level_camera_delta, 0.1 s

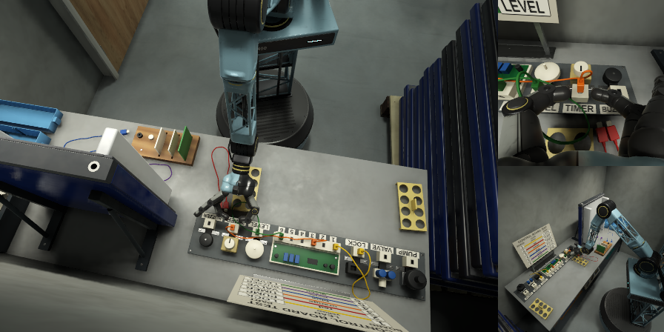R -84 1059 209, -16 53 -83, -98 1 19, 33, tips 0 -29 158, 30 124 157, 0 27 160, -30 125 157. Base. Camera 1140, -3 93 37, 100 3 0

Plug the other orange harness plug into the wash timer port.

R499503494503500499499t500500501m500501500r500500500
